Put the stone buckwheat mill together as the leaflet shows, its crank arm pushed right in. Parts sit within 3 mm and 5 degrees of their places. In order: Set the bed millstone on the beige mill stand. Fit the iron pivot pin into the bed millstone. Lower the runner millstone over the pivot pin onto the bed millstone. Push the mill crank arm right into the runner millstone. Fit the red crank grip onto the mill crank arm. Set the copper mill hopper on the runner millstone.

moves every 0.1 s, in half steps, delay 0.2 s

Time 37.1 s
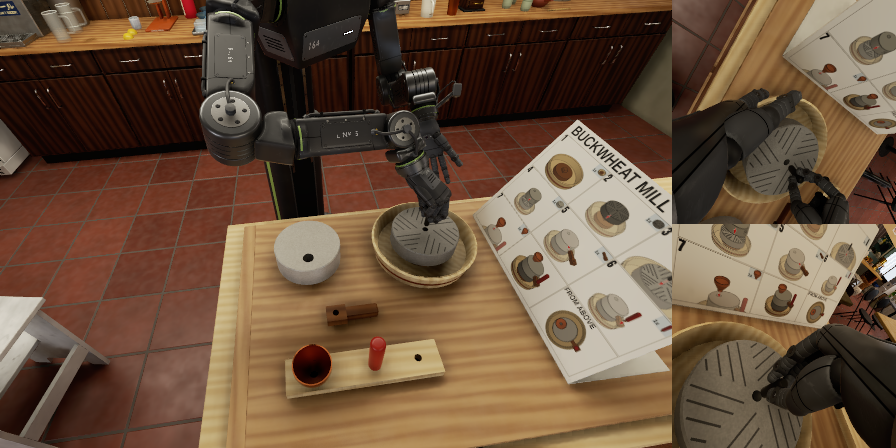C547 R547625378500600500579500439004t512530604i520545605m505548605r491535548l482534543e455569374 L555611401499515401470406486041t558426573i529377578m504369583r481376579l459397570e542614508

R499508506
R499510506
R499512503499500498500e503500501
R499512503
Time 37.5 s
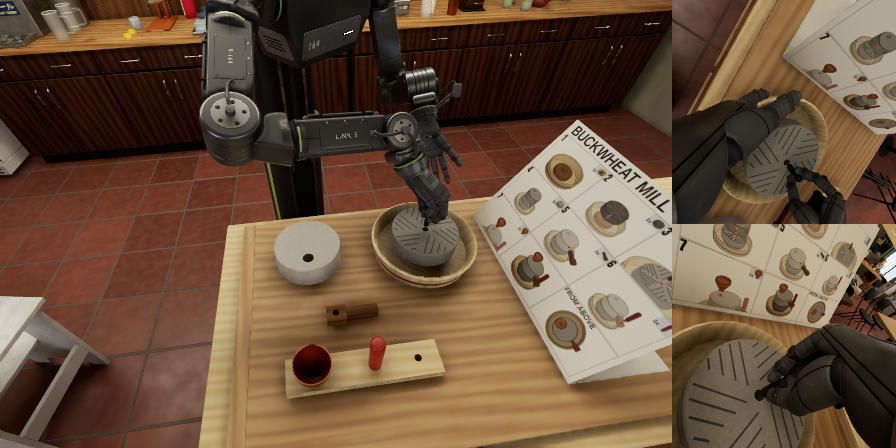C547 R547626378501600501579499439004t512530604i520545605m505548605r491535548l482534543e455570374 L555611401499515401470406486041t558426573i529377578m504369583r481376579l459397570e542614508

R499512503
R499514503
R499514503
R499514503
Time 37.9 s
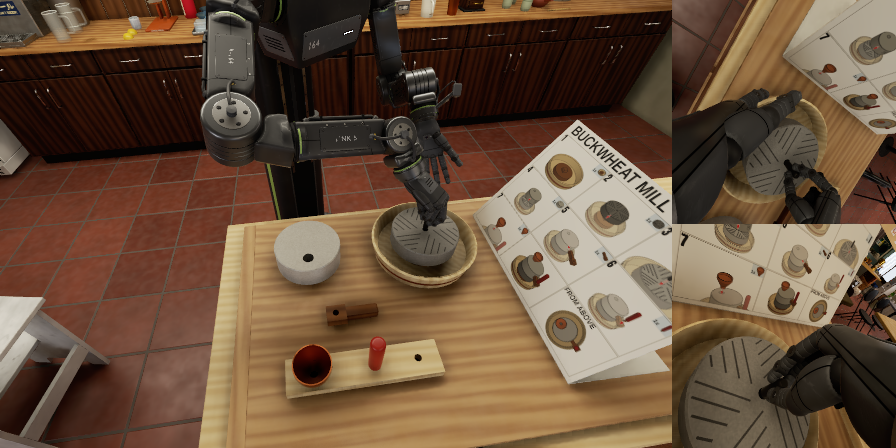C547 R547629378502600500579499439004t512530604i520545605m505548605r491535548l482534543e455570374 L555611401499515401470406486041t558426573i529377578m504369583r481376579l459397570e542613508

R499512503
R499512503
R499512503t500509497i499497499
R499514503
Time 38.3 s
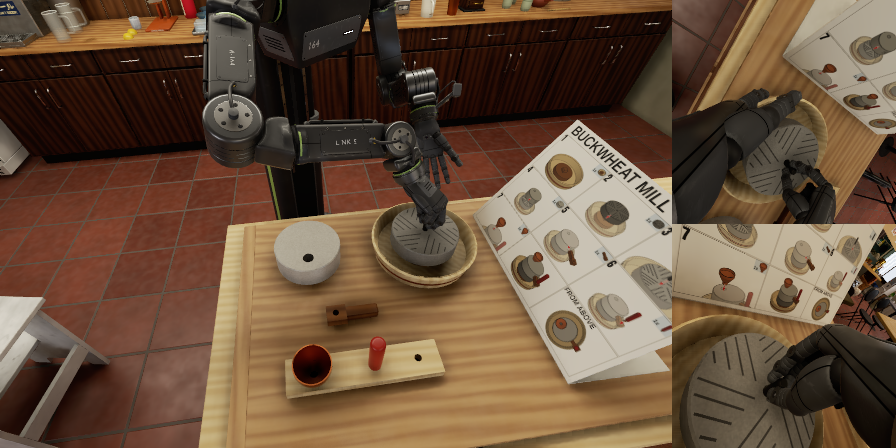C547 R547631378502600500579499439004t512530604i520545605m505548605r491535548l482534543e455571375 L555611401499515401470406486041t558426573i529377578m504369583r481376579l459397570e542613508

R499514503
R499512503
R499508503
hold
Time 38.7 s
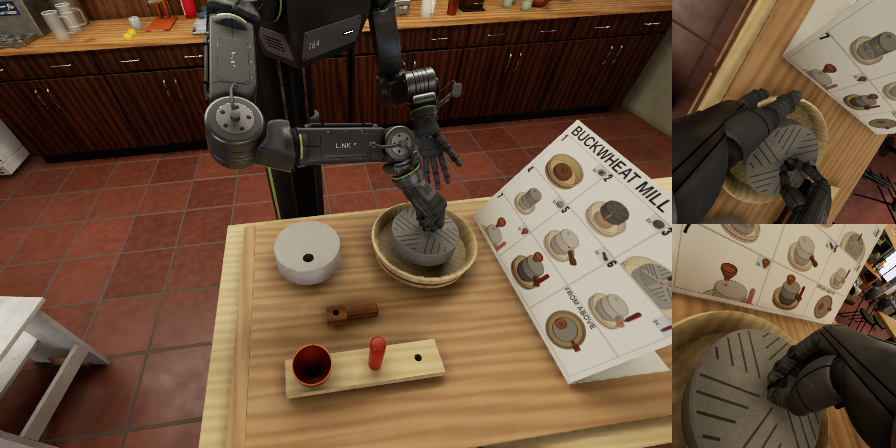C547 R547633378502600500579499439003t512531604i520545606m505548605r491535548l482534543e455572375 L555611401499515401470406486041t558426573i529377578m504369583r481376579l459397570e542613508

hold
Rt500506498i499497499m500496498
Rt500502500i500499500m500498500
Rt500499500i500501500m500501500
Rt500499500i500501500m500501500
Rt500498500i500502500m500502500
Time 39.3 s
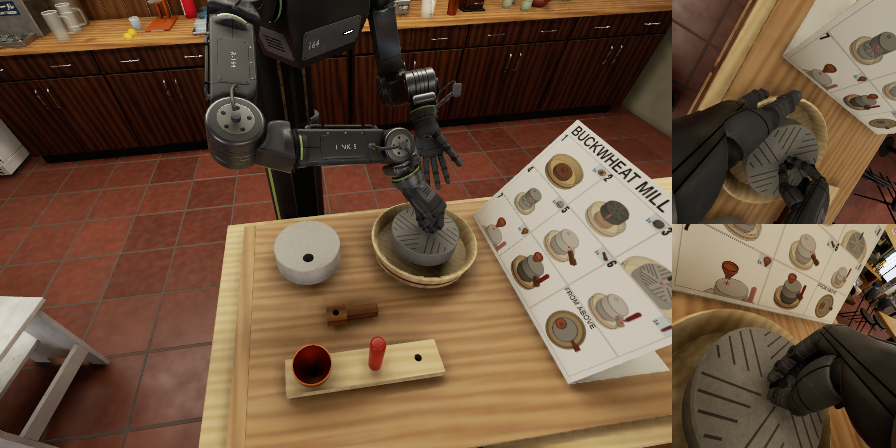C547 R547634378502600500579499439004t512530604i520546606m505548605r491535548l482534543e455573376 L555611401499515401470406486041t558426573i529377578m504369583r481376579l459397570e542613508

Rt500497500i500503500m500503500
Rt500493500i500508500m500506500r500500501l500500501
Rt500492500i500510500m500506500l500498502
Rt501492500i500509499m501505500r500499505l500499504
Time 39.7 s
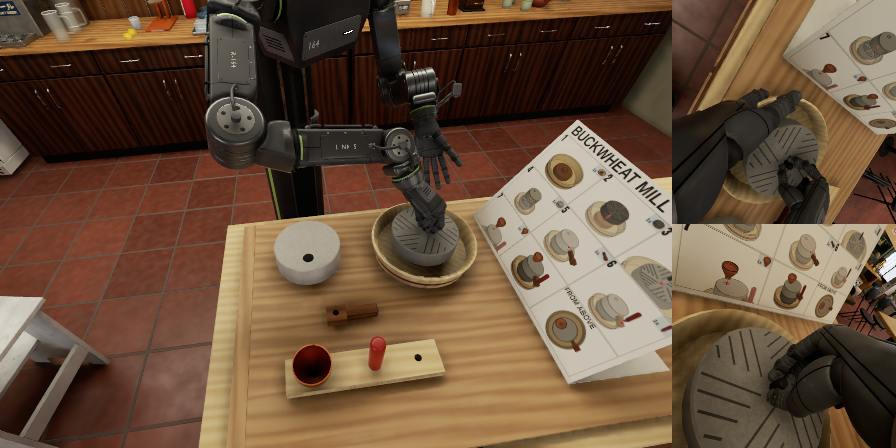C547 R547634378502600500579499439007t512529604i521548606m505551605r491535548l482534543e455573376 L555611401499515401470406486041t558426573i529377578m504369583r481376579l459397570e542613508

Ri499506499m501504500
R499496503i499500500l500500502
R499480503t500501500i500501500m500500499r500499504l501500503
R499458503t500507499i500498500m500496499r500500502 L499496503
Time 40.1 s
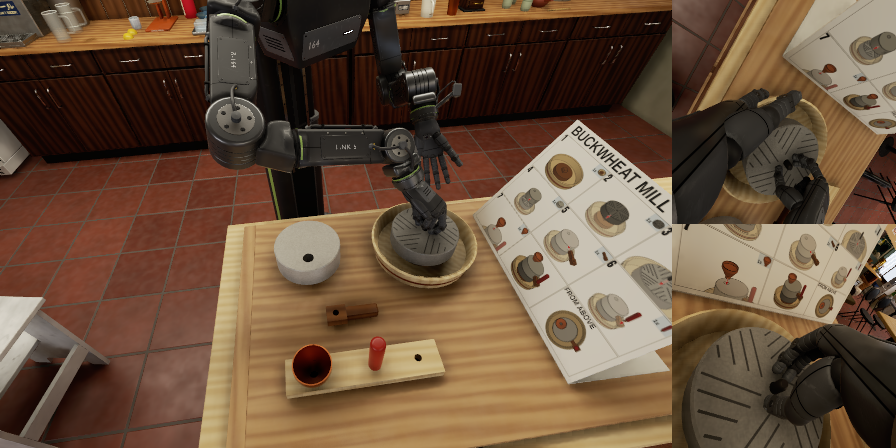C547 R547634378502600500579499439022t513522604i520558605m505556605r491534552l482533547e455573376 L555611401499515401470406486041t558426573i529377578m504369583r481376579l459397570e542613508

R501442502t501510498i500497499m500495499r500500498l501500499 L499482503
R499434503t500500501i500499501m500500501r500500501l500500501 L499464503
R501438502t500498501i500501501m500501501 L499456503
R498446501t500502500i500499500m500499500r500500501l500500501 L501458502
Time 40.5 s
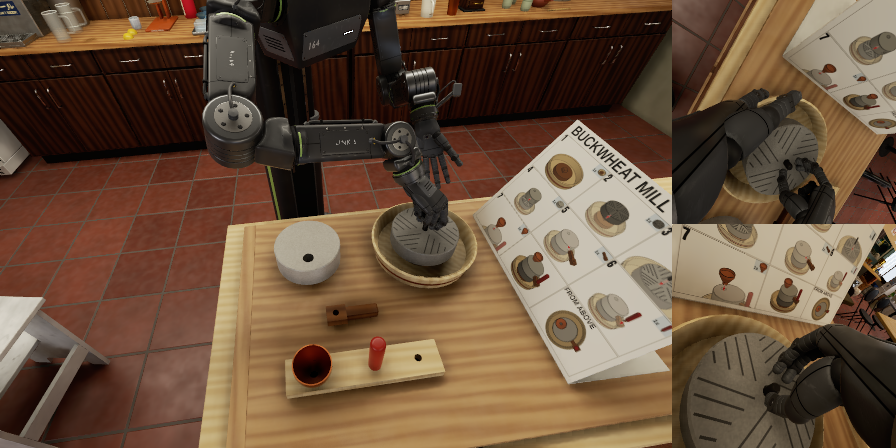C547 R547630378502600500579499439016t513527603i520556605m505554604r491534554l482533549e455571375 L555611401499515401470406486041t558426573i529377578m504369583r481376579l459397570e542613508

R499462503t500499500i500499500m500499500r500500501l500500501 L501470502
Ri500498500
Rm500501500 L499492503
hold
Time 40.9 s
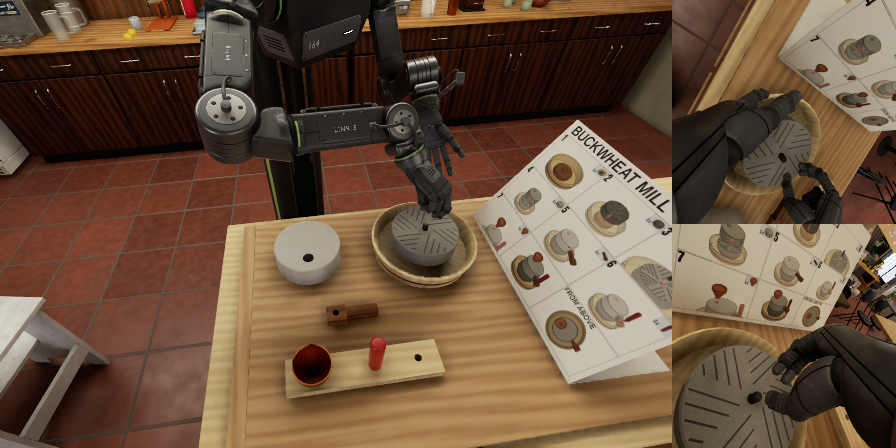C547 R547621378502600500579499439015t513527604i520556605m506554605r491534555l482533549e454568373 L556605401499515401470406486041t558426573i529377578m504369583r481376579l459397570e543613505

hold
hold
B500500499
B500498490
B501496474
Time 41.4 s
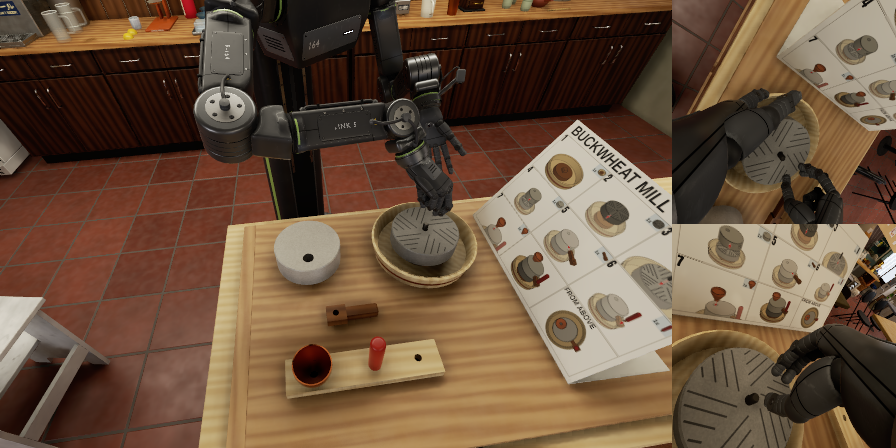C547 R547620378502600500579499439017t513525604i520554605m506555605r491534556l482533550e454567373 L556604401499515401470406486041t558426573i529377578m504369583r481376579l459397570e543613504

B501493457
B501491444
B501489437
B502489436
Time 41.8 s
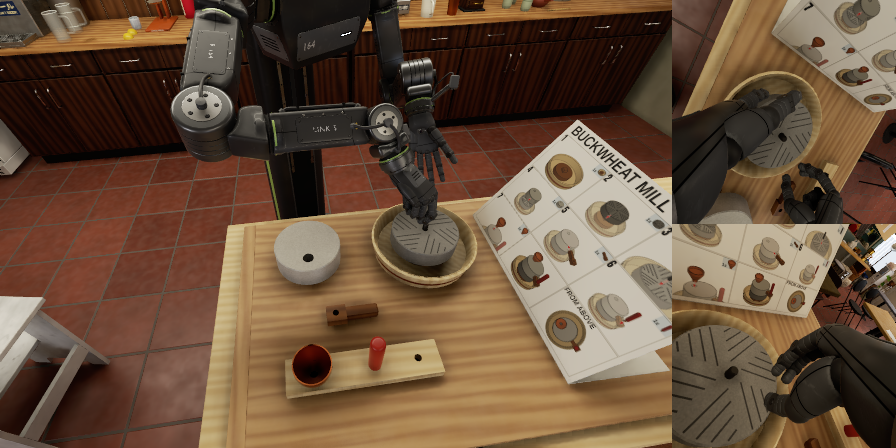C547 R536620371501600500574499432017t513525604i520554605m506555605r491534556l482533550e445567374 L546604393490515402469405489041t558426573i529377578m504369583r481376579l459397570e542613499

B501491441
B501493453
B500495470
B500498488
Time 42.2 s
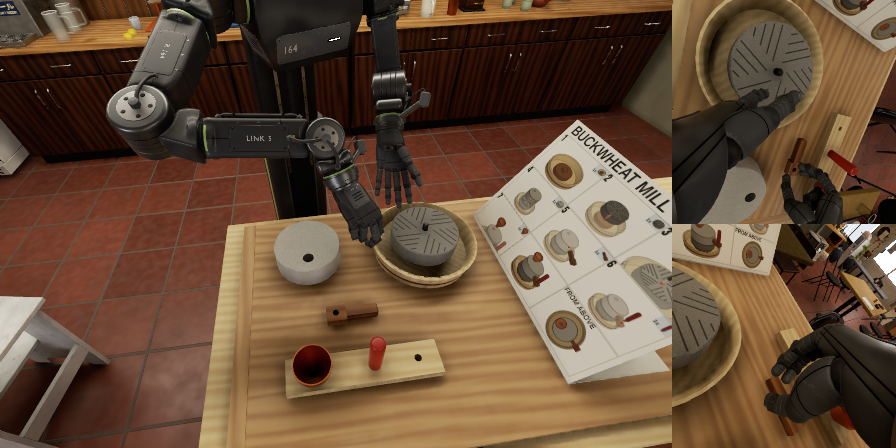C547 R509620358502600500560499420017t513525604i520554605m506555605r491534556l482533550e421567378 L523604378473515405468406494041t558426573i529377578m504369583r481376579l459397570e539613483

hold
hold
hold
hold
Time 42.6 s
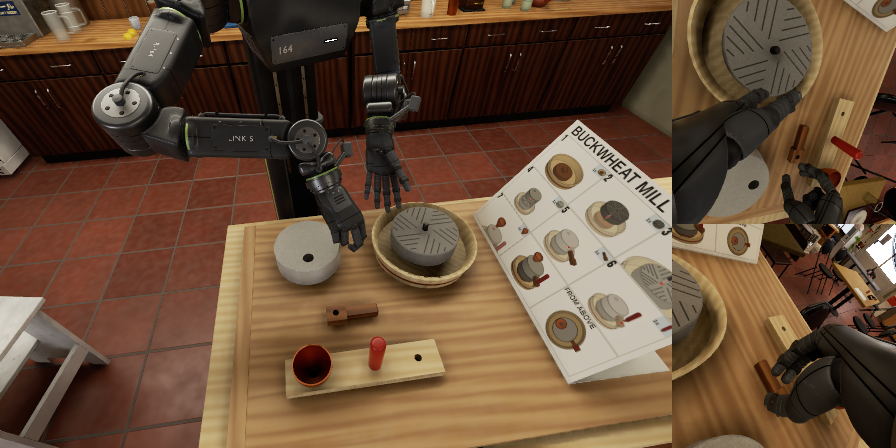C547 R504620356502600500557499418017t513525604i520554605m506555605r491534556l482533550e414567380 L519604376469515406468406495041t558426573i529377578m504369583r481376579l459397570e538613478

hold
hold
hold
R499498503502502499500
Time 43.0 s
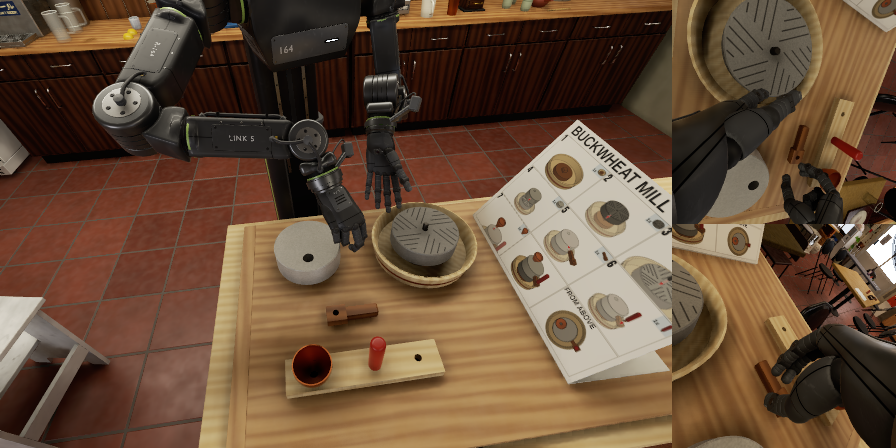C547 R504620356502600500557499418017t513525604i520554605m506555605r491534556l482533550e414567380 L519604376469515406467406495041t558426573i529377578m504369583r481376579l459397570e538613478

R492496505507512493500 L497500502503508501500
R480494510515524486500 L492502498503516501500
R466492514525540475500 L485504495506526501500e529490482
R457490518532552468500 L479506492508536502500e543482475
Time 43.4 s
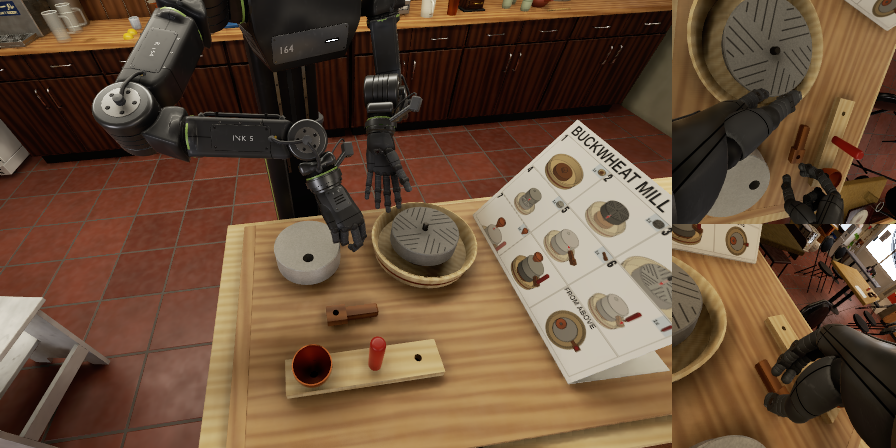C547 R503620357503600502555499416017t513525604i520554605m506555605r491534556l482533550e413567380 L518604376468516407468405495041t558426573i529377578m504369583r481376579l459397570e538613478

R450492522538560462500 L476506492511544503500e566470466
R448490523540564458500 L475506490513550501500e584458457
R447490524540566458500 L474508488513552501500e593446449
R447490524542566457500 L471508488514554500500e593438444
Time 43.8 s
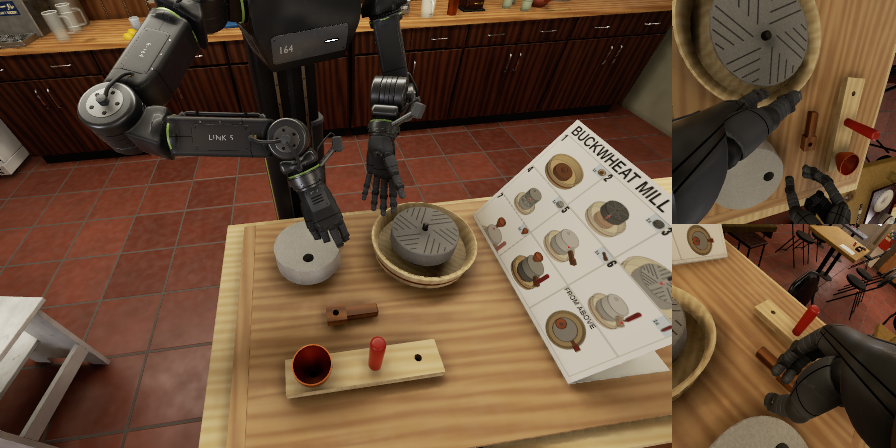C547 R497618359522596515531508405017t513525604i520554605m506555605r491534556l482533550e406569383 L514605374451519415468405497041t558426573i529377578m504369583r481376579l459397570e543610475

R445492525543566459500 L471508488513554501500e583430441
R445492525543566459500 L471510488515556502500e572426438
R446492527543566459500 L471510488515556502500e558424435
R447492528543566459500 L471510488515556502500e545422432
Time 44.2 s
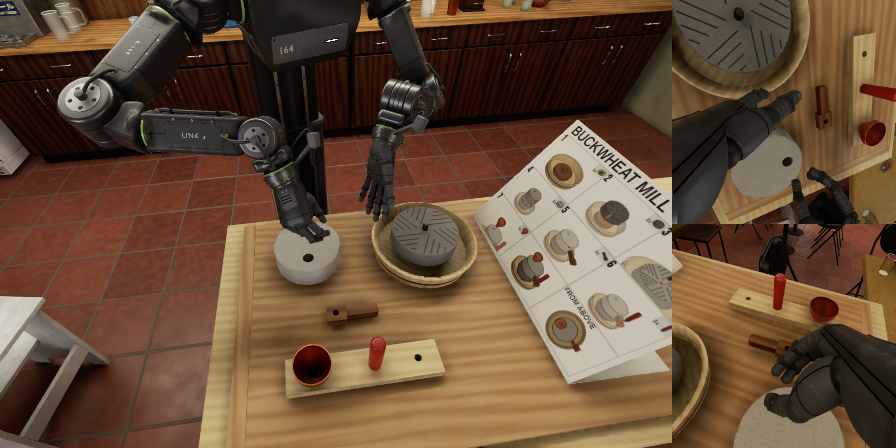C547 R489617363550583523500527404017t513525604i520554605m506555605r491534556l482533550e394569389 L509607372429524434468405500041t558426573i529377578m504369583r481376579l459397570e557602467

R447492528543568459500 L470508486514554503500e531422429
R446492531543568459500 L470508486513554501500e515422427
R446494531542568457500 L470508486513554501500e500424425
R449494532540564458500 L470508486513552501500e487428426
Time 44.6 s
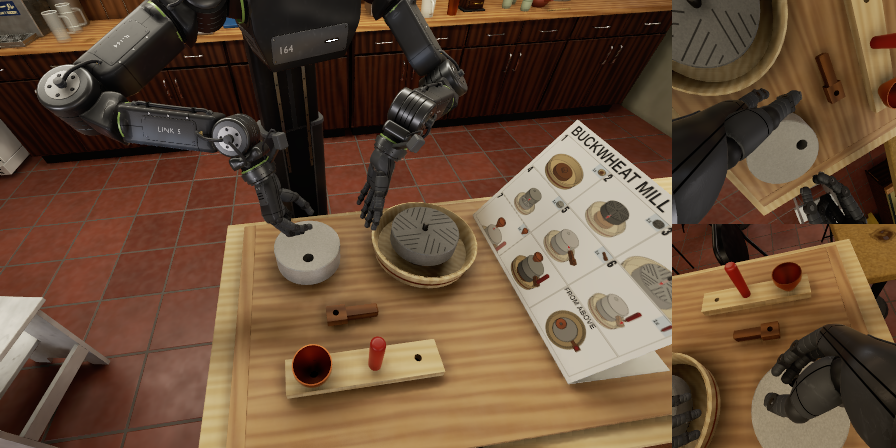C547 R482615367574565518475551418017t513525604i520554605m506555605r491534556l482533550e383566395 L503609371412527460470405501041t558426573i529377578m504369583r481376579l459397570e565590457

R458494527534556464500 L474508488513546501500e477438434
R465494524530546472500 L479506489510538501500e474448443
R472494520526540477500 L483506492507532500500e472458451
R478494521524536478500e476500534 L484504493507528500500e469464458
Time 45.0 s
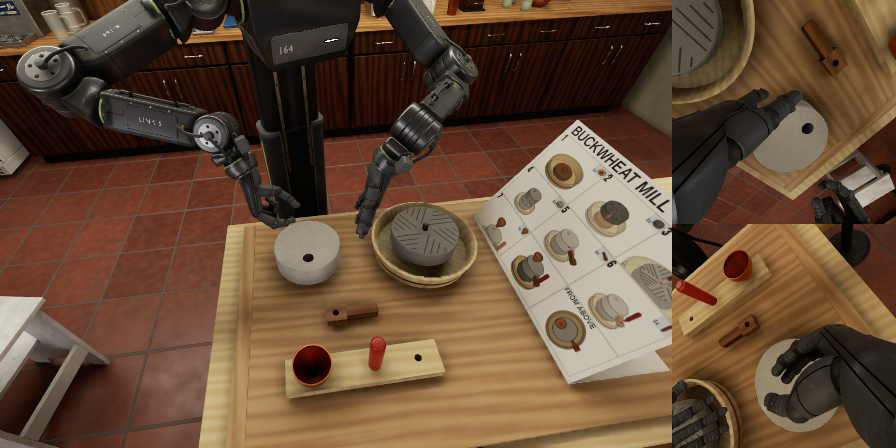C547 R474614370589545501464572441017t513525604i520554605m506555605r491534556l482533550e374560402 L498611369405528487471404503041t558426573i529377578m504369583r481376579l459397570e565580446

R479494520521532477500e475528551 L485506495506524501500e468470464
R477498519519532478500e474552568 L485508495504520500500e465474467
R475498516519532481500e478564578 L485512498504518500500e466480472
R475502516519532481500e483568582 L486514497504516500500e465482475
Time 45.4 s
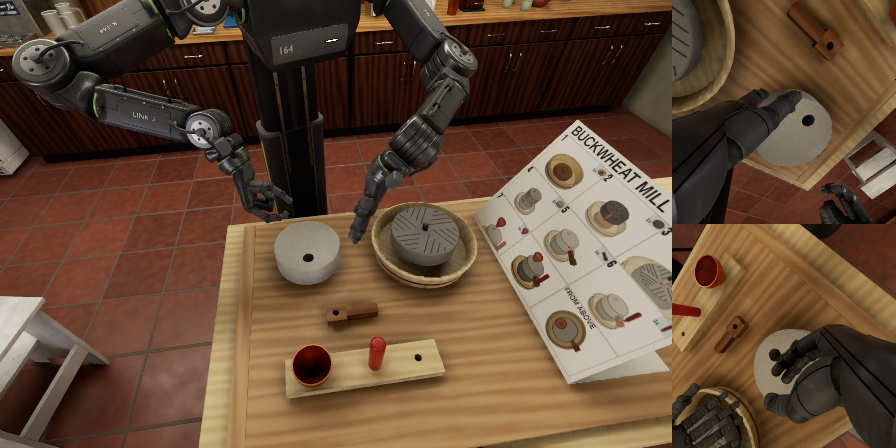C547 R471613372593535489464584458017t513525604i520554605m506555605r491534556l482533550e370559406 L495612368404528503473404503041t558426573i529377578m504369583r481376579l459397570e560573439

R478514514517528485500e493572580 L488518500503512501500e470488479
R485524510513524487500e501568570 L491518501e479494485
R491520508e505550549 L497514502500504500500e486496492
R496512505
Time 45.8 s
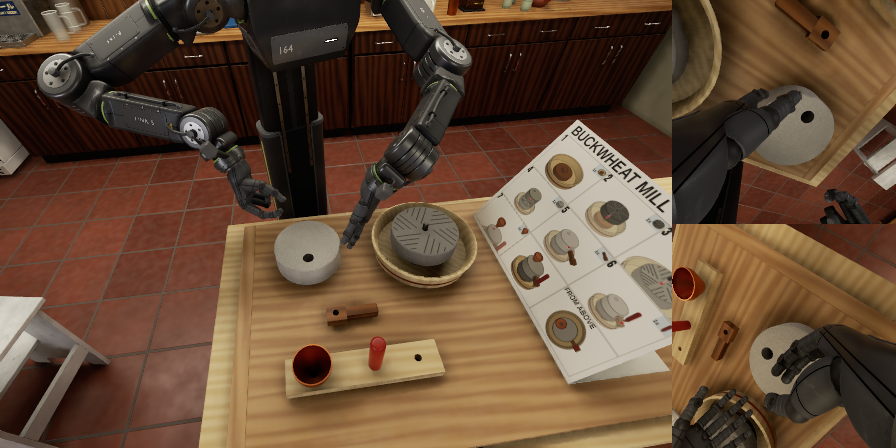C547 R468613374593527477467590473017t513525604i520554605m506555605r491534556l482533550e367569418 L493614367404527511473404503041t558426573i529377578m504369583r481376579l459397570e556571435

hold
hold
hold
hold
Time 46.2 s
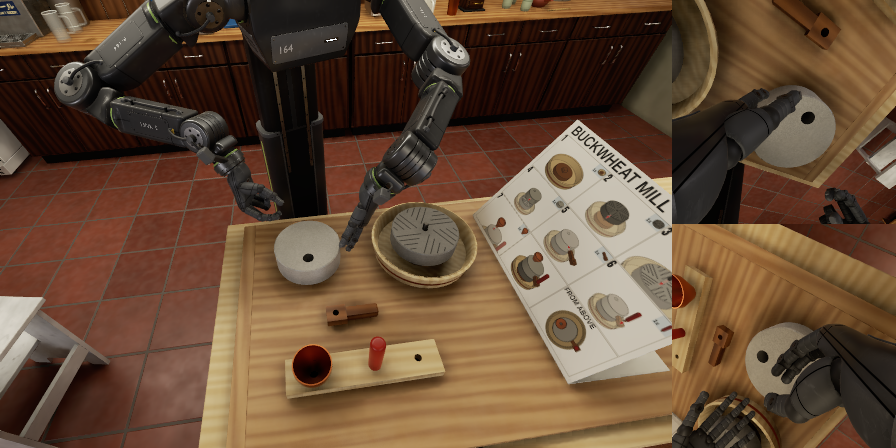C547 R467616374593526473468592477017t513525604i520554605m506555605r491534556l482533550e368575424 L493616367405527513473404504041t558426573i529377578m504369583r481376579l459397570e554570434

Ri500502500
Rt512503501i502511501m500507503r500500502
Rt532517494i505537496m500525505r500502520l500499508
Rt541533482i507555483m500558493r496530543l496510529
Rt532542471i506551475m499566476r491573533l484543535
Rt513535473i504531478m499547474r490586501l477566514
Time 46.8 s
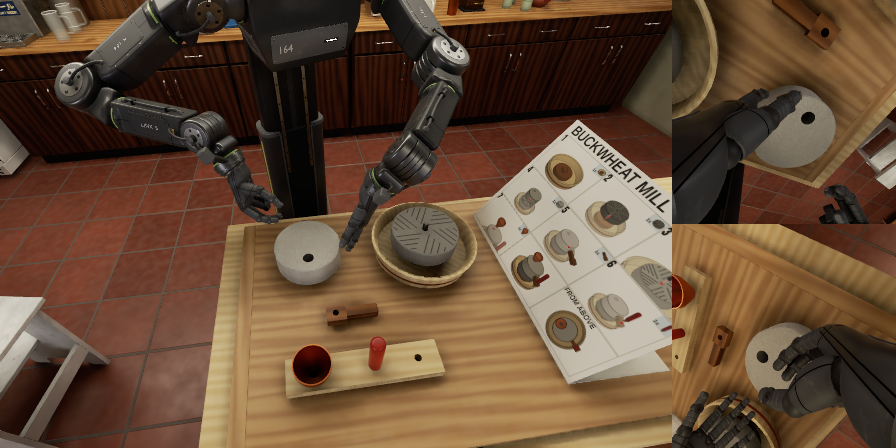C547 R467616374593526473468592477025t527528605i522569606m506564608r492533562l482532552e368575424 L493616367405527513473404504041t558426573i529377578m504369583r481376579l459397570e554570434

Rt503518485r494561480l481556493
Rt500508493i501506494m500507492
Rt499503498r499507492l498508492
Rl499506494
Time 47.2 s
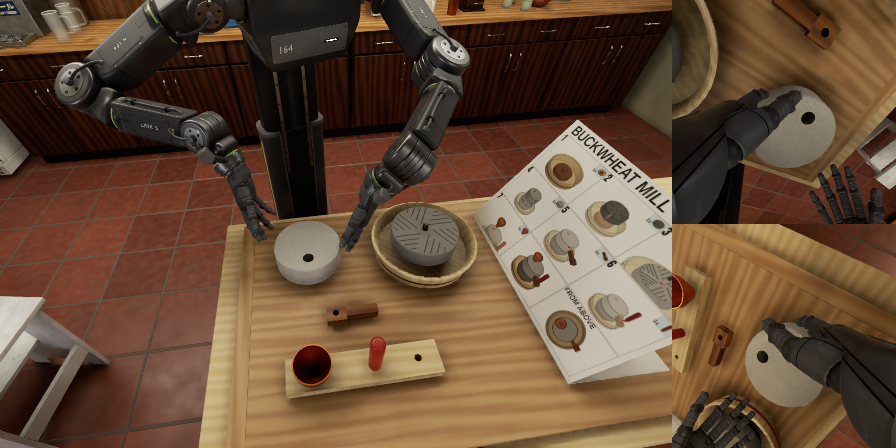C547 R467616374593526473468592477041t559571575i528620581m505629586r481618586l461592581e368575424 L493616367405527513473404504041t558426573i529377578m504369583r481376579l459397570e554570434

R502506503 L499506503
R506528501l500503496e517542523 L498530504e490500495
R512552500e533574541 L493552504e478508495
R519568500e549596556 L486568504e468518494
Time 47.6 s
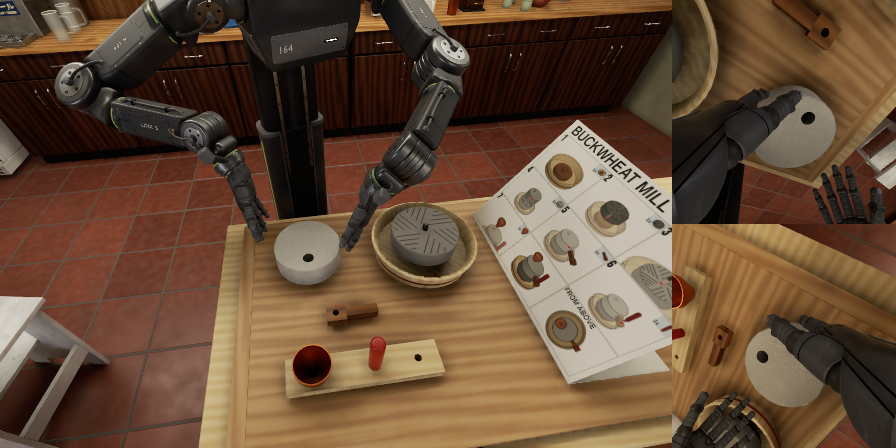C547 R467616374593526473468592477041t558573573i529622580m505632582r481624578l459603570e368575424 L493616367405527513473404504041t558426573i529377578m504369583r481376579l459397570e554570434

R529566498e563600555 L476566508e462522496
R541548498l500500501e570594544 L463546509e465512493
R550526497e576584530 L454524510e473502491
R553508498l499500500e575574522 L451508512e478496490
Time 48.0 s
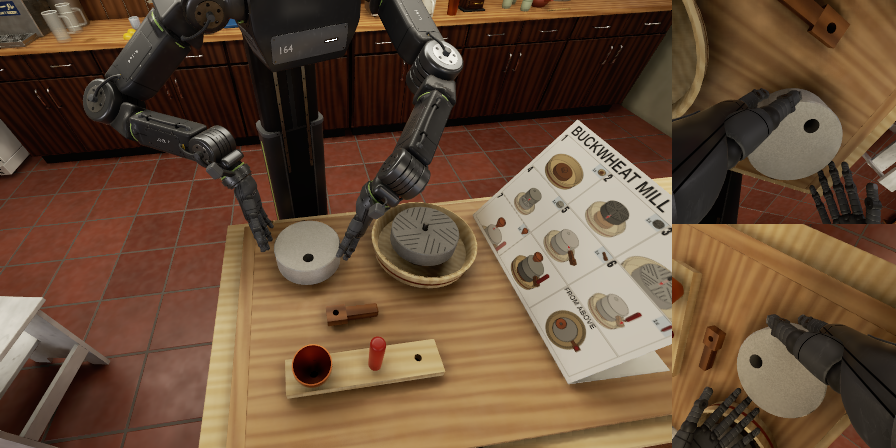C547 R469625374593525473468592477041t558573573i529622580m505632582r480625578l459604568e373587432 L491625368405527513473404503041t558426573i529377578m504369583r481376579l459397570e550572434

R548500498e569562516 L453502511
R541498498m498496506r500496505e552544512 L459500509m500504506
R531498497m497494509r500494509 Li499503504m500506510
Rm497493510r499494509 Li499504507m500508513r502505507
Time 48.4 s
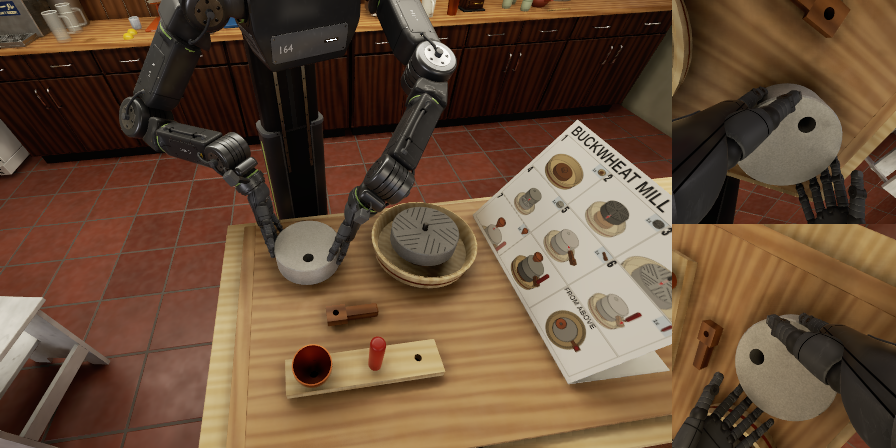C547 R475628373592528473465591477044t558573573i530624577m507637574r481629571l458604569e384599436 L486628368405530512470405504045t558426573i530375574m505363573r480373574l459397570e547572432

Rr499493511l501500500 Li498505508m500510515r502506509
Ri498496506m496491513r499491513l501500500 Li498507510m500512518r503507511
Ri498495507m496490514r499490514 L479498508i498508511m500514520r503508512
R522498501i498494508m496490515r499489516l501500501 Li498508512m500516521r503509513
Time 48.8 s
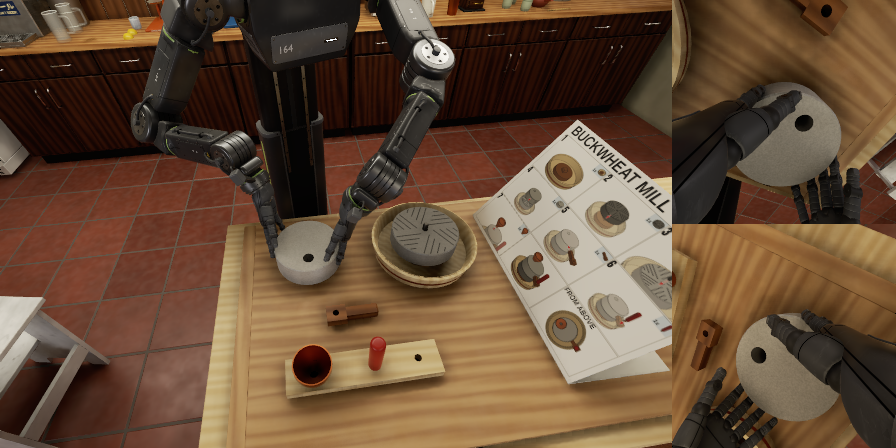C547 R476628373591531473462590478046t558573573i530626573m506638572r481631568l458604569e387601437 L484629368407533512467406504046t558426573i530373572m504361571r479372572l459397570e546571432

R524498501i498494508m496489516r499488516 L473496510i498508511m501517521r504509512
R528496499i497494508m496488517r499488517l501500499 L469496510i498509512m501518522r504510512
R529492501i497494508m496487517r499487518l501501498 L469492510i497509512m500520523r504511513
R527486502i497493508m496486518r500486518 L469486510i497510513m500522524r505511514
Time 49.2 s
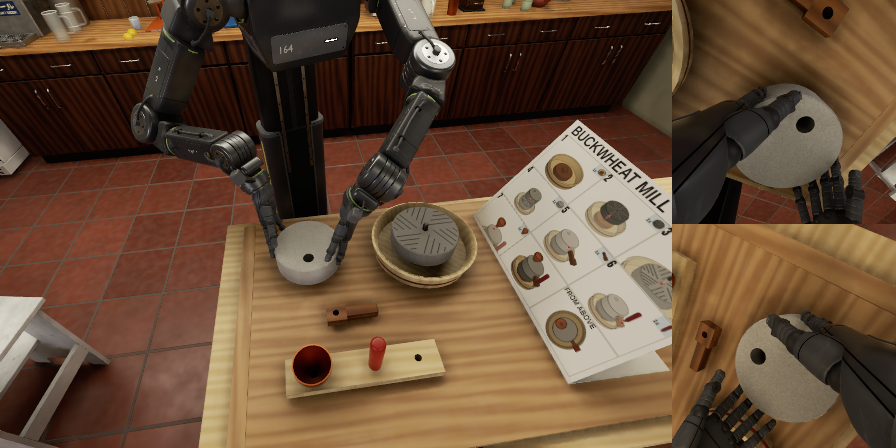C547 R476629373591532473461590478045t558573573i530625574m506637573r481630570l458603570e387602437 L485629368407534512466406504045t558426573i530375574m505363574r479373574l459397570e547571432

R527478502i498493508m496485519r500485519l501502498 L469476510m500523525r505512515
R527466502i498493508m496485519r501484520l500501500 L469466510i497510513m500525526r505513516
R527452502i499492509m497483520r502483521l500500501 L470452512i497511513m500526527
R529442505i499492508m499482522r504482522 L472440515i496511514m500528528r506515517
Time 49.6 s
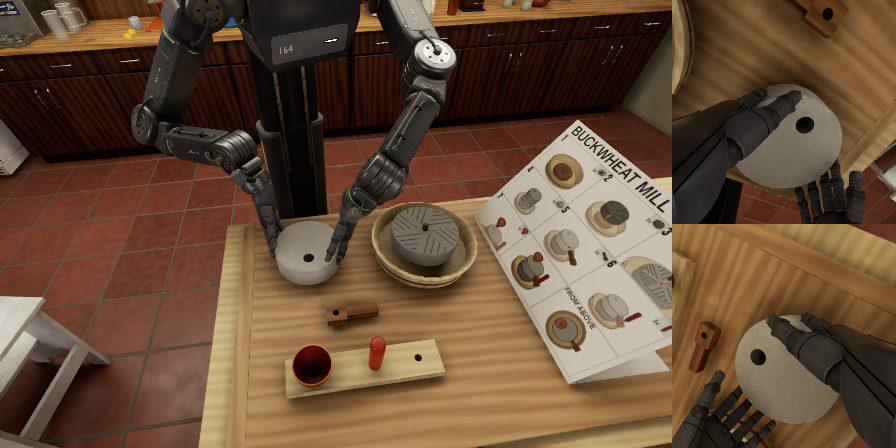C547 R476628372590533473460589478045t558573573i528625575m504637574r479629571l459605567e388602436 L485629368407535512465406504045t558426573i530375575m505363574r479373574l459397570e547570432

R541434505497490483500i499493508m500481523r505481522 L480432517502494518500i496512514m500529529r506516518
R556430503498484482500i499493507m500480524r505480523 L499428517502486518500m500531530r506516519
R578430501497474480500i499494506m501477526r506479524 L523430518502476518500i495512514m499531529r506517519
R600432501497466480500i499493508m501475527r506478524 L543432520502468518500
